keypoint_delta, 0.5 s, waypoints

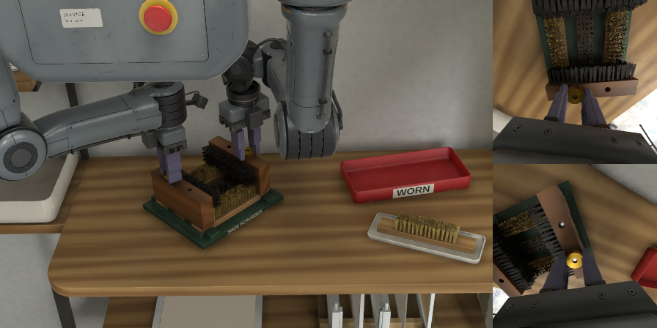R -43 870 1319, 0 100 0, 84 0 55, 27. L -198 870 1251, 0 100 0, 47 0 -88, 27. Base. Camera 985, -3 57 82, 100 5 0

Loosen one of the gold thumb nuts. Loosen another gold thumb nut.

R500499500524500513477500487 L499500500494500531506500471
